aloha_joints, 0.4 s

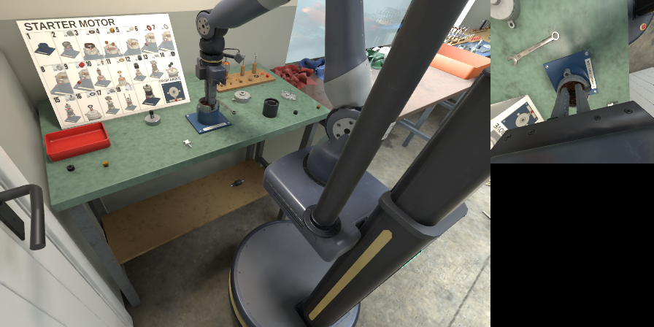R joints -27 32 91 2 57 114, 446 205 934, 0 4 -100, -100 -2 0, 15. Torso joints 482. Base. Camera -227 519 1353, 59 -43 -69, -51 -85 9
[-0.468, 0.551, 1.585, 0.043, 0.990, 1.992, 0.14, 0.482, 0.000, 0.000, 0.000]

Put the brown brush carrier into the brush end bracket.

[-0.483, 0.584, 1.581, 0.012, 0.980, 2.022, 0.09, 0.482, 0.000, 0.000, 0.000]
